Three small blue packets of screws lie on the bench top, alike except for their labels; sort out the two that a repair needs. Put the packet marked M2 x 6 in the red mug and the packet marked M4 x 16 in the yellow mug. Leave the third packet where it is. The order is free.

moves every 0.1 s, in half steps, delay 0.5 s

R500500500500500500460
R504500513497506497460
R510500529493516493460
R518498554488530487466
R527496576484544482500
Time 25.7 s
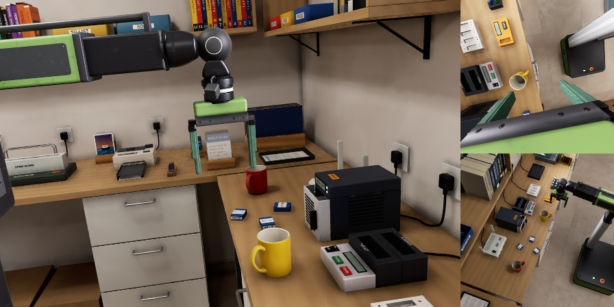C514 R494562461500600500401500488110e469495461

R533492595484554474500
R539486606486560467500
R541480612490562460500
R541476615495560456500
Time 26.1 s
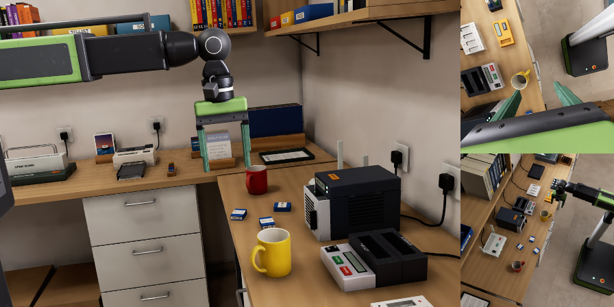C514 R496561467505600495400505500061e468495467

R541472615502560452500
R541468615508558449500
R541464615515556448500
R541460615519552447500
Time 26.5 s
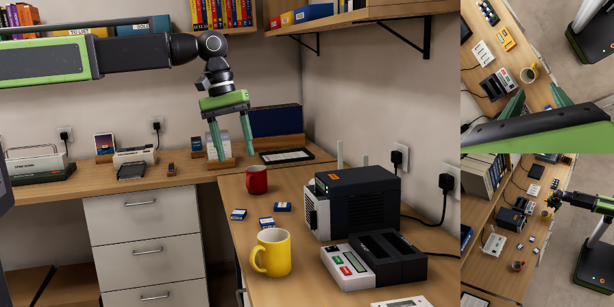C514 R503559486521596481410526535061e466495489

R540458613525548447500
R540454613530546447500
R540452613536544448500
R540450613539542448500
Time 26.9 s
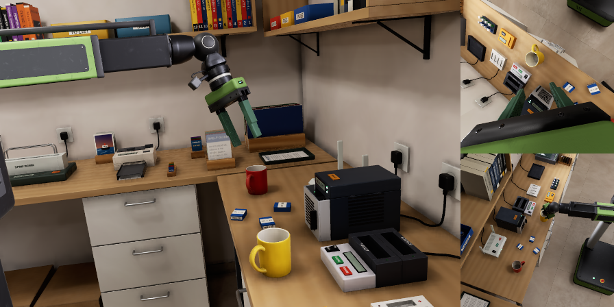C514 R510554504538589474435546561061e461495512

R538448612543538449500
R538444612546534449500
R534444607548530452500
R533446603548526455500
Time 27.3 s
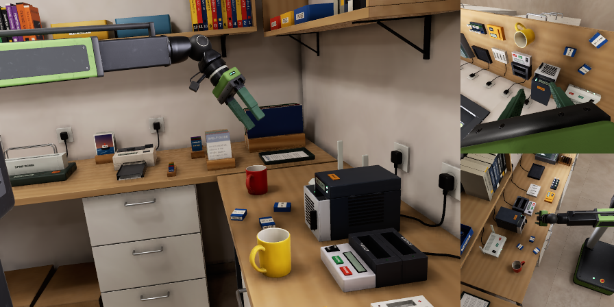C514 R517546525558577473473549583061e457495530

R528454589545520463500
R524462570536516472500
R514474547523510481500
R508484523512504489500
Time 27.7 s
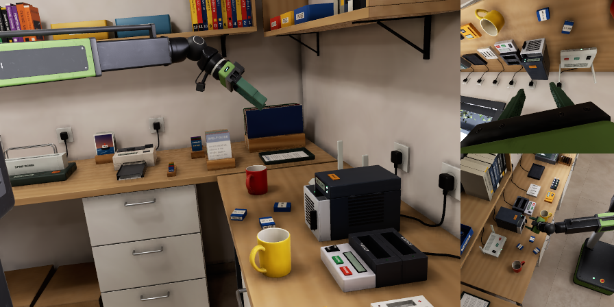C514 R525537545574563477506528596061e454495545

R501494507504500496500
R500498500
hold
hold
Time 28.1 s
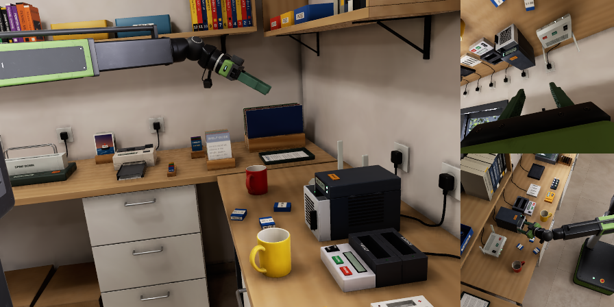C514 R529530558583553481520502598061e454495555

R500502500
R500506500e500508500
R500514500e500516500
R500524500e500526500
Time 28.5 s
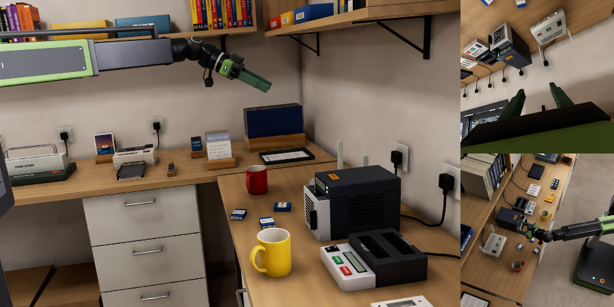C514 R529529559584551482520500598061e454495555

R500532500e500534500
R500540500e500540500
R500548500e500546500
R500556500e503550500
R499562501e503554500
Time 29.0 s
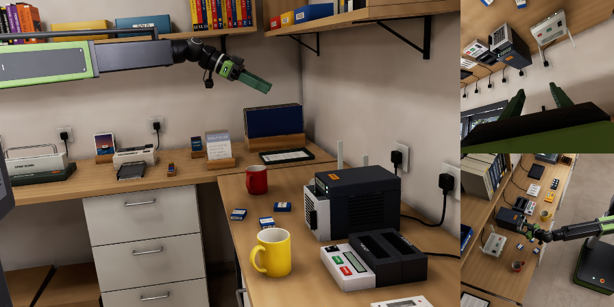C514 R529531559584552482520500598061e454497555

R499566501e506554500
R500564500e503554500
R500562500e503554500
R500558500e501554499
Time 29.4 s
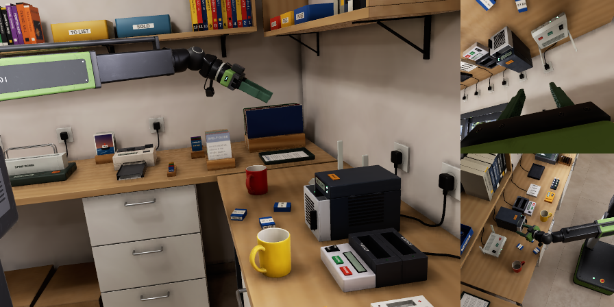C514 R529539559584552482520500598061e454505555

R500560500e503554500
R500558500e501554501
R500558500e501554501
R500558500e500554500
